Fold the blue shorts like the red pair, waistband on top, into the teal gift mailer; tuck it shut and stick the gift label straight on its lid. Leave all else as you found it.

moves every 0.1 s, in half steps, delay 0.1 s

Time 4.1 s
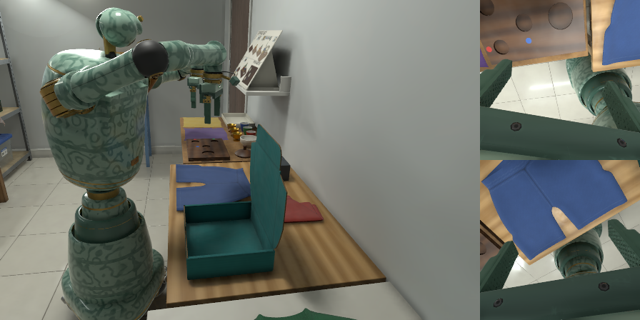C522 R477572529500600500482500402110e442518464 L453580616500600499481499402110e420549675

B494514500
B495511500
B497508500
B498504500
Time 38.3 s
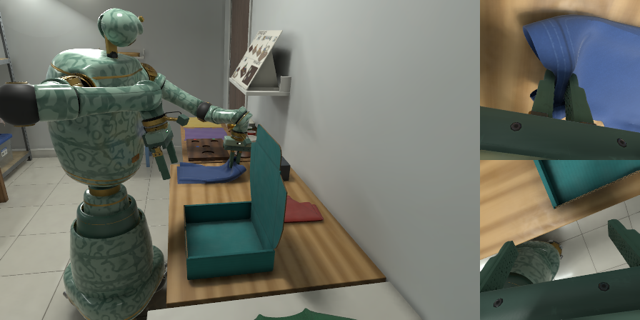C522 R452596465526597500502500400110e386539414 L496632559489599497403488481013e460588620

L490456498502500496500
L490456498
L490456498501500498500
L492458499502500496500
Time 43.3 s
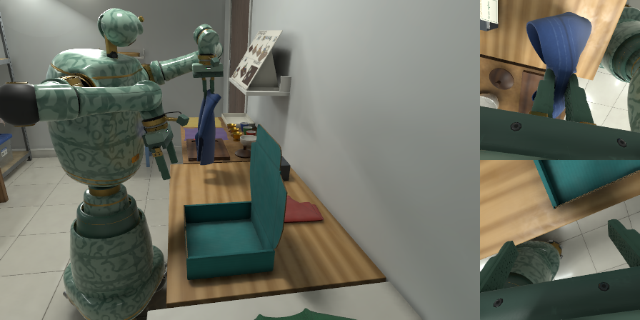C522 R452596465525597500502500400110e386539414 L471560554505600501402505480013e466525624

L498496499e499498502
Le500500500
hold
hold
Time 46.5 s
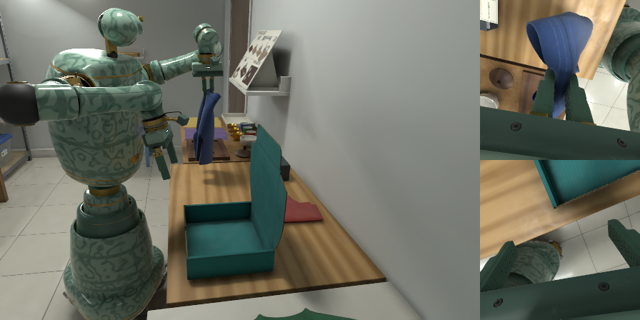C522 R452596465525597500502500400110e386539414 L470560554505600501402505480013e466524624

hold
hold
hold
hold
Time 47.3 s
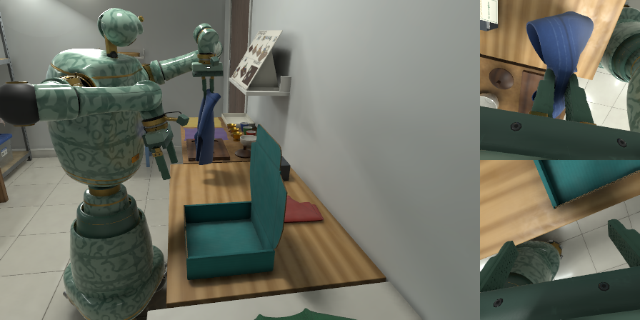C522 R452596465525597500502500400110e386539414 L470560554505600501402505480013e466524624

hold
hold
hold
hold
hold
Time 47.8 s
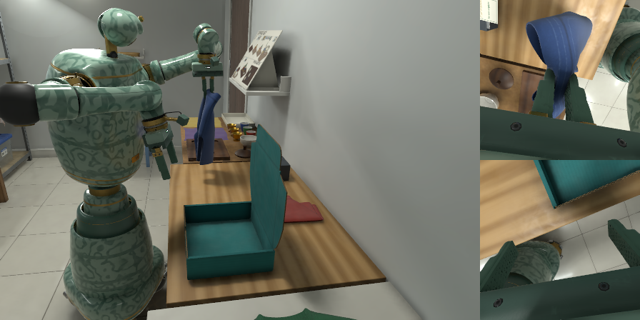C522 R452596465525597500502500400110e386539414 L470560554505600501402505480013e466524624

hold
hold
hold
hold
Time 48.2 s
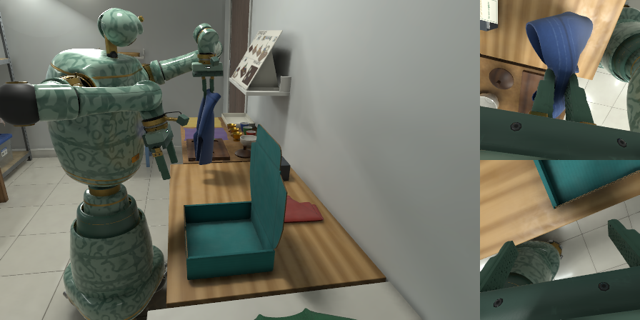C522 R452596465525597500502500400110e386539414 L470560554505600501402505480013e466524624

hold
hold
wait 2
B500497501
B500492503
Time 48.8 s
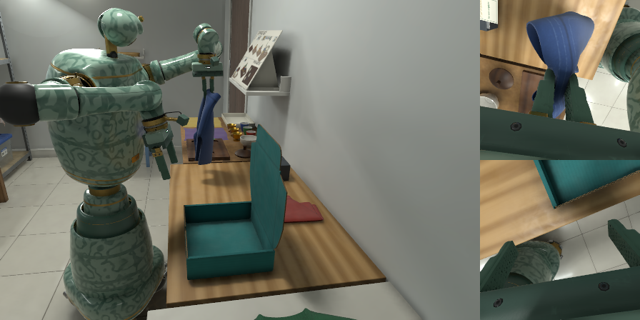C522 R452596465525597500502500400110e386539414 L470560554505600501402505480013e466524624

B500487505
B501481507
B501475510
B501470512
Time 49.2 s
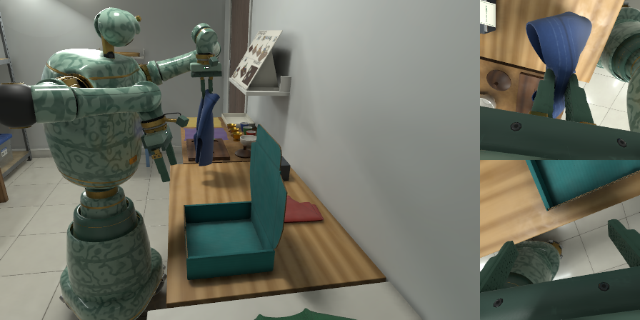C522 R453596460525597501504500400110e387539409 L469560549505600501402505478013e464524620

L498498499 B501465513
B502459515
R499500497 B502455517
B502452518
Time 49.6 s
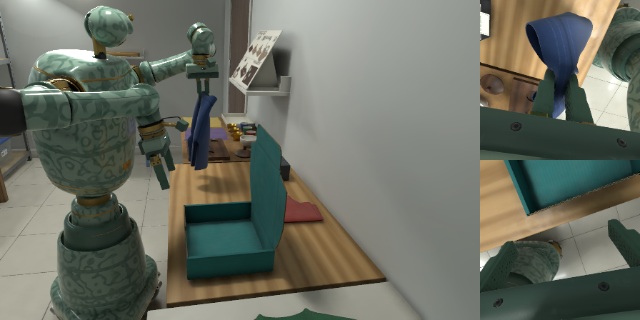C522 R455596448525597502508500400110e391539395 L467559538505600502403505474013e459524609

B502449519
B502446520
B503444521
B503442523
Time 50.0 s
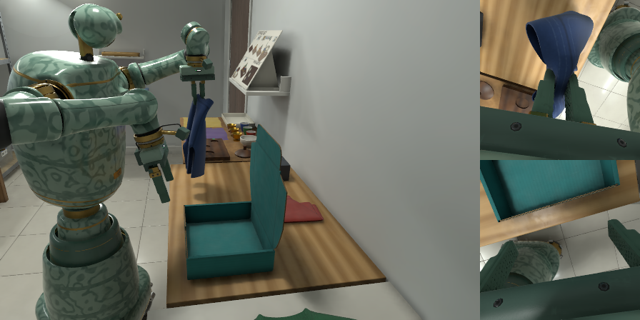C522 R458596431525597503514500401110e397539375 L465559522505600502405505469013e452524593

B503440523
B503438523
B503439523
B503439523
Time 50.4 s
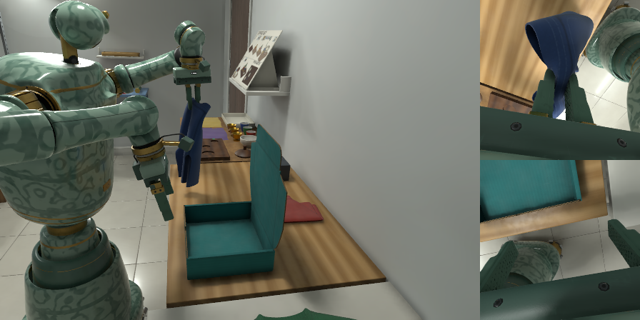C522 R463596411525597505521500402110e406539352 L463559503504600502408505462013e446524573

B502441522
B502441523
B503445521
B503446520
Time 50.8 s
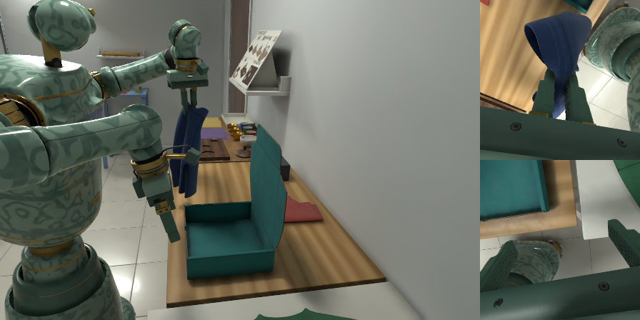C522 R468596395525597507527500404110e417539330 L463559486504600503410505456013e441524553

B502448519
B502453518
B502456517
B501461515
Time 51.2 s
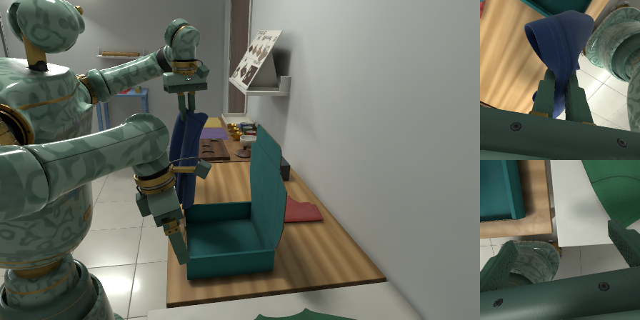C522 R475596378524597509533500406110e427539311 L464559468504600503413505451013e438524536

B501465513
B501471511
B501476509
B501481507
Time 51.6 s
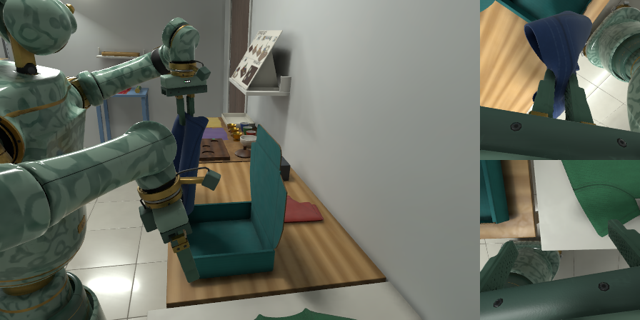C522 R479596368524597509537500407110e434539299 L465559458504600503415505447013e437524524

B501487505
B500493503
hold
hold
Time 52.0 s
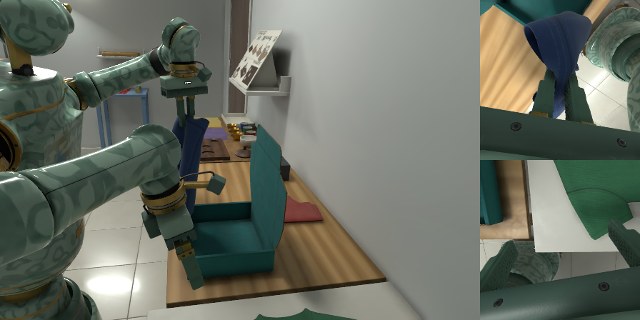C522 R481596365524597510538500408110e438539294 L466560455504600503416505446013e436524519

hold
hold
hold
hold
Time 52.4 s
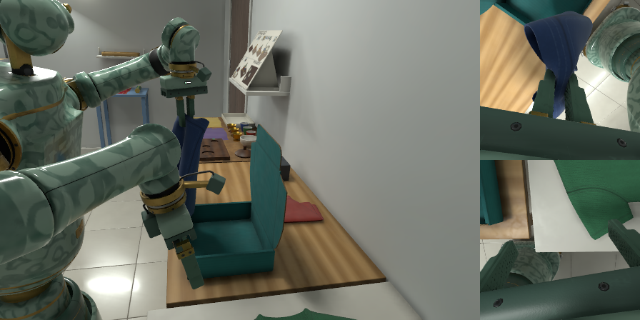C522 R481596365524597510538500408110e438539294 L466560455504600503416505446013e436524519

hold
hold
hold
hold
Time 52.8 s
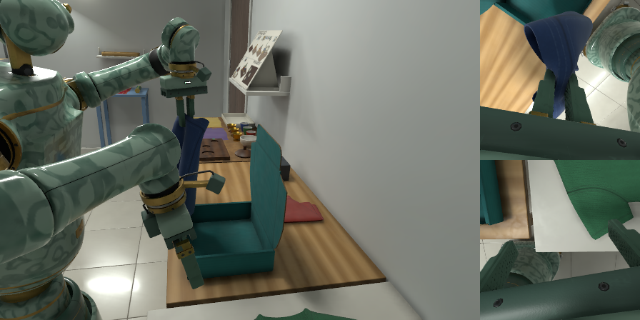C522 R481596365524597510538500408110e438539294 L466560455504600503416505446013e436524519

hold
hold
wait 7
L501498498
L502500494500502500500
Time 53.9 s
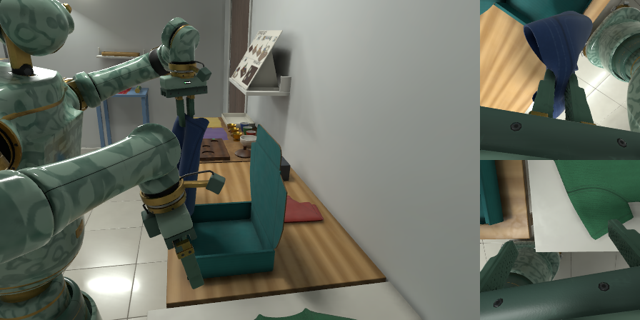C522 R481596365524597510538500408110e438539294 L466560455504600503416505446013e436524519

L506500490500504500500
L510500487500506500500
L512500481500508500500
L514500477498510499500
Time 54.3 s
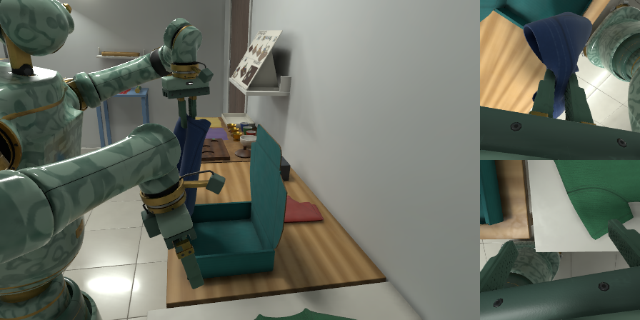C522 R481596365524597510538500408110e438539294 L468560453504600503414505449013e438524517

L516500476498510499500
L516502476498512499500
L517502475500512500500
L518502473500510500500
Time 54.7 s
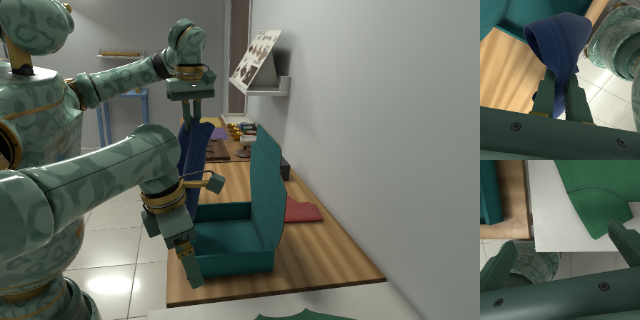C522 R481596365524597510538500408110e438539294 L471560447504600502410504457013e441526512

L518502473498512499500
L517502475498512499500
L515502478500510500500
L515504478500510500500
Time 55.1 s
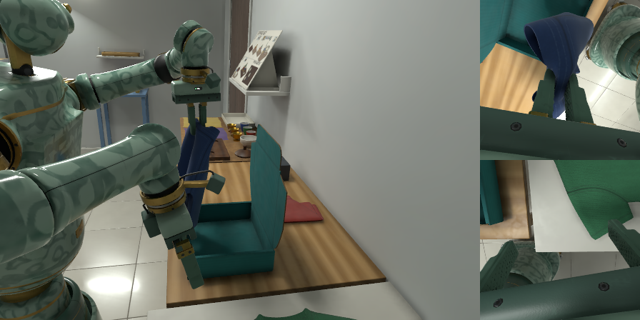C522 R481596365524597510538500408110e438539294 L475561442503600501407504464013e444527506

L512504481498510499500
L511504485498508499500e509514484
L509504489500506500500e509514484
L506506490500506500500
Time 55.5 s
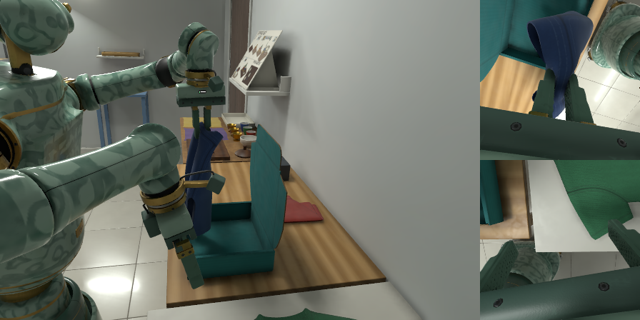C522 R481596365524597510538500408110e438539294 L478562438503600500404503471013e446530501

L506510490500506500500
L506510492500506500500
L503512493499506502500
L503514493499506502500
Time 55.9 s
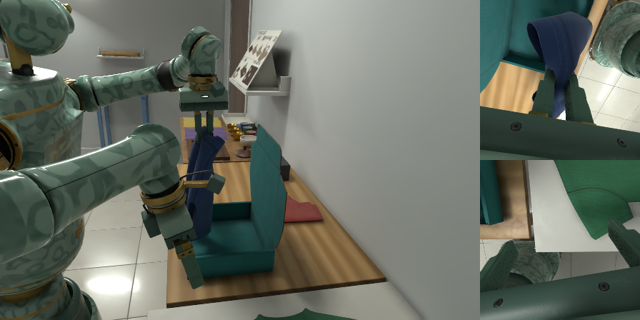C522 R481596365524597510538500408110e438539294 L480565436503600500403503475013e448532499

L506516492501506503500
L505516493501506503500
L502518494
L503516497500502500500
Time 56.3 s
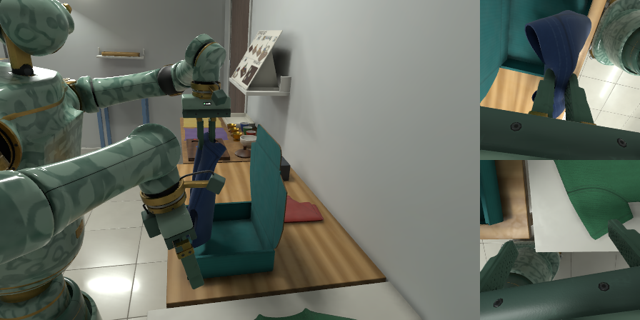C522 R481596365524597510538500408110e438539294 L481568434501600500402501479013e449535496

L503516497500502500500
L503516499
L504514500500502500500
L504512502
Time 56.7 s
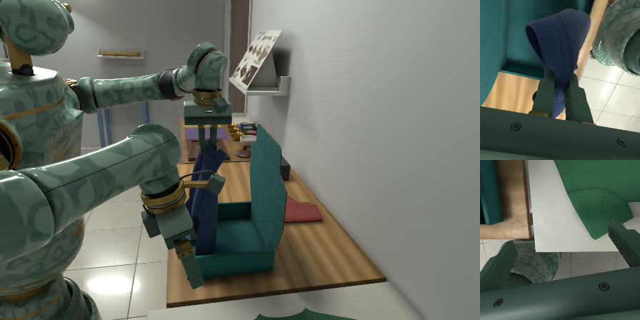C522 R481596365524597510538500408110e438539294 L482572434500600500402500480013e450539496

L504514502
L504514502
L504514502
L504514500
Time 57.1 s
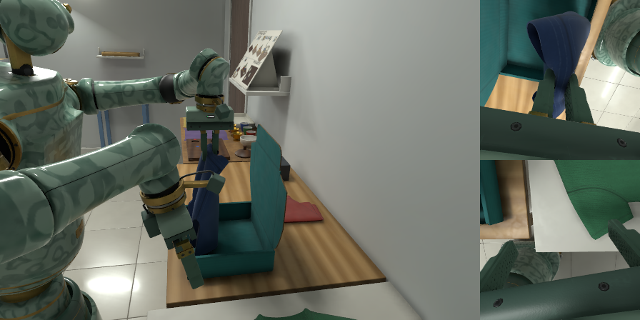C522 R481596365524597510538500408110e438539294 L483576434500600500402500481013e450541496

L506514500e502522496
L506512502
L506512502
L506512502
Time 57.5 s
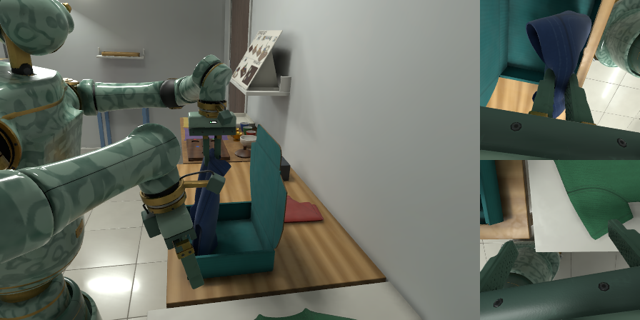C522 R481596365524597510538500408110e438539294 L484579434500600500402500481013e450545495

L508510501
L510508502
L512508503
L514510503
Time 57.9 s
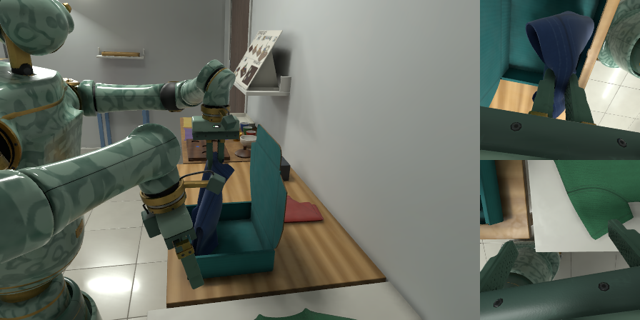C522 R481596365524597510538500408110e438539294 L486581434500600500402500481013e451547495

L516510504
L517510505
L517508505
L518508503
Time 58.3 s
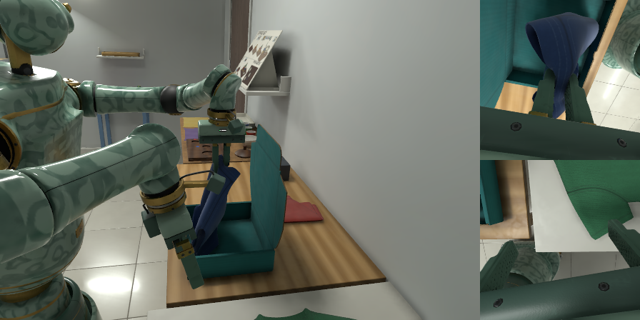C522 R481596365524597510538500408110e438539294 L490584435500600500402500481013e451550493

L518508503
L519508506
L519506506
L516506502
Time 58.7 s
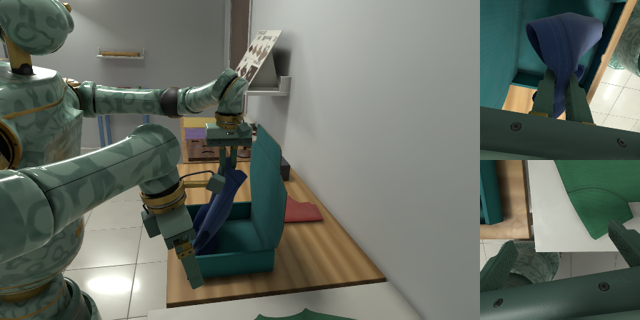C522 R481596365524597510538500408110e438539294 L495586436500600500402500481013e451552491

L516504502
L514504503
L511504505
L510502502
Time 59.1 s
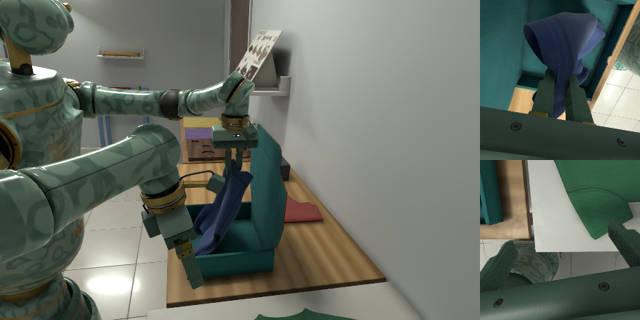C522 R481596365524597510538500408110e438539294 L498587437500600500402500481013e451553489

L506500500
L502500501
L500500500
L500498500
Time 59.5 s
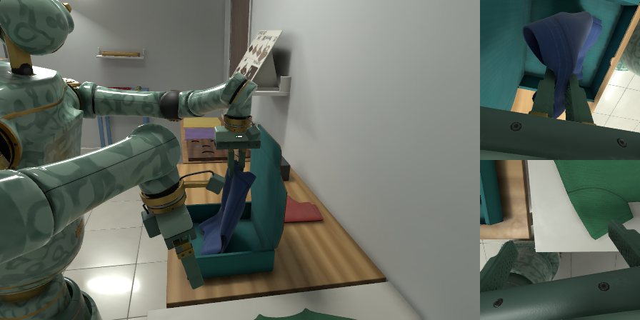C522 R481596365524597510538500408110e438539294 L500588437500600500402500481013e451553488

hold
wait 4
L500500500
L502502501
L504504502501500498500
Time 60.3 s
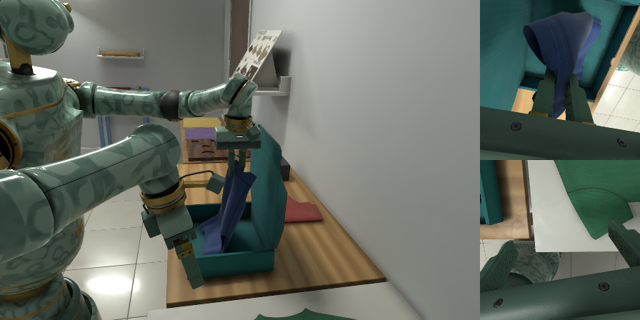C522 R481596365524597510538500408110e438539294 L500588437500600500402500481013e452553488

L506508502500500496500
L506510502500500494500
L507510503501500492500
L508512501503500493500e499522497
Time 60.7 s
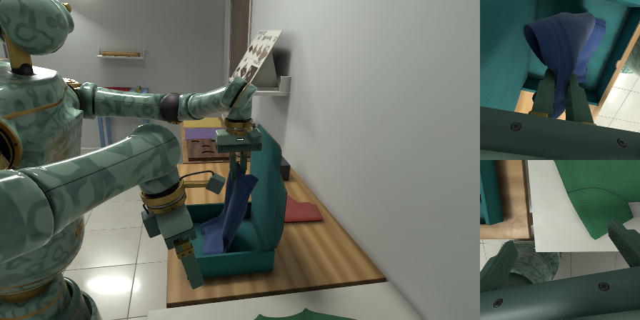C522 R481596365524597510538500408110e438539294 L501590437503600500402503481013e451555488

L510514502503500493500
L512516503501500492500
L509516504502500490500
L507514503502500490500
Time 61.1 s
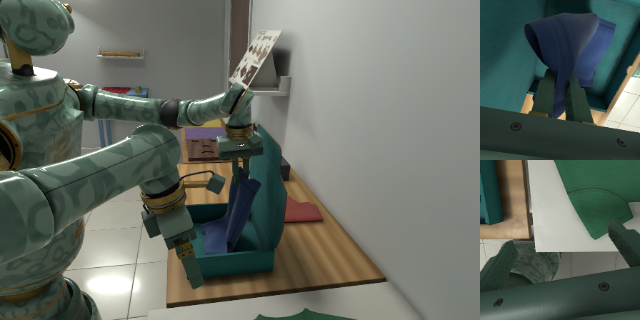C522 R481596365524597510538500408110e438539294 L504593438510600502402510481013e451560488

L508516501501500492500
L508516501501500492500
L506514500501500492500
L504512502503500493500
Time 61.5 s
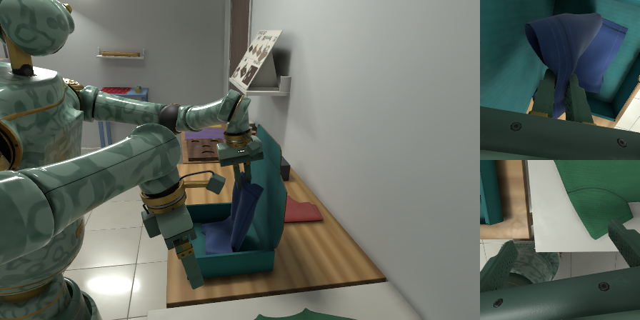C522 R481596365524597510538500408110e438539294 L506597438516599503403516480013e450564489

L502514501503500493500
L502516501501502492500
L504518502501502492500
L504518502501500492500
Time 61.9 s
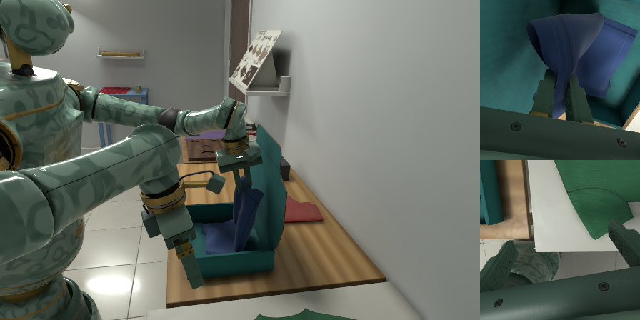C522 R481596365524597510538500408110e438539294 L507600438522597504404522481013e449567489

L502518501501500492500
L502516501501500492500
L502518501503500493500
L502516501503500493500
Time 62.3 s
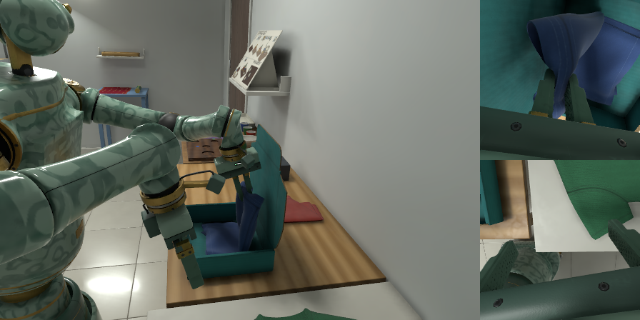C522 R481596365524597510538500408110e438539294 L508605439528596505406528481013e448571490

L502514501500500494500
L502512501500500494500
L501510503
L500506500502500496500
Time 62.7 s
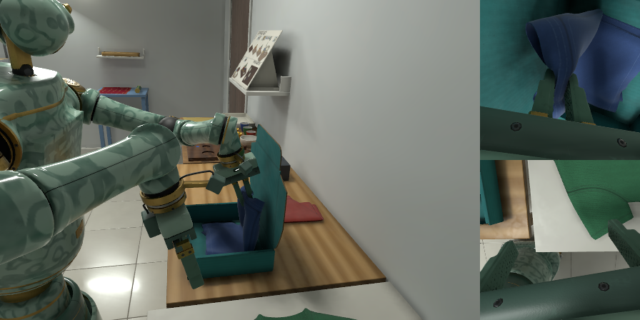C522 R481596365524597510538500408110e438539294 L509608439532594506407533482013e447574491

L500504500
hold
hold
hold
L497496501499500502500
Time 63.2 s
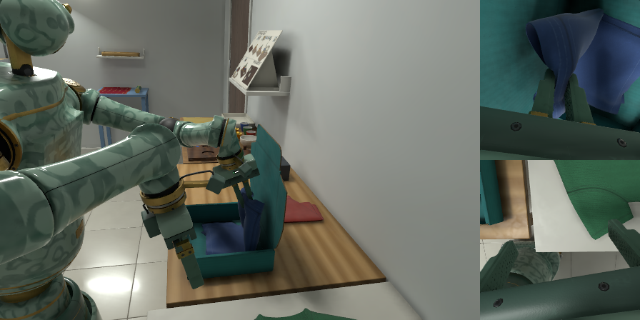C522 R481596365524597510538500408110e438539294 L509609439534594507408534482013e447575491

L496490500
L494482500498500504500
L493476497500500506500
L491470496499500508500
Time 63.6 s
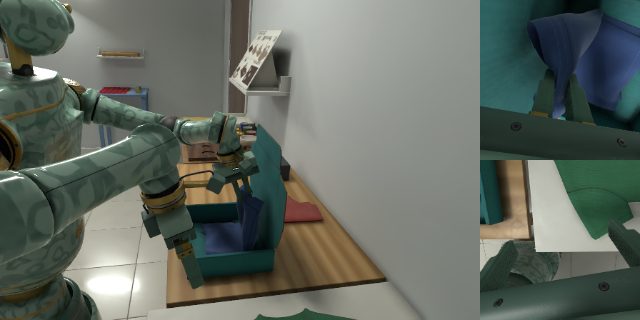C522 R481596365524597510538500408110e438539294 L508606439531595506407532482013e447574492

L488464497498500510500
L488460497498500510500
L488460497498500510500
L488458497498500510500
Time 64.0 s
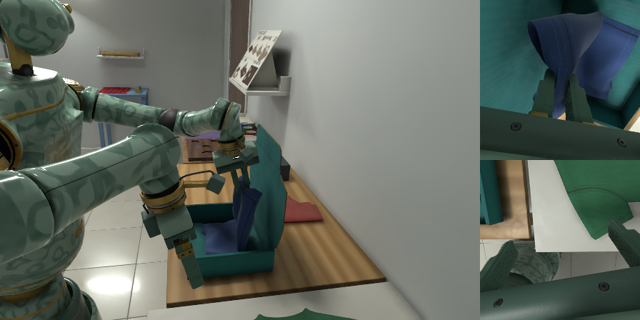C522 R481596365524597510538500408110e438539294 L506599438525597505405525481013e449568491

L486456497498500510500
L484458498497500507500e505470498
L486462498497500507500
L486462498500500506500
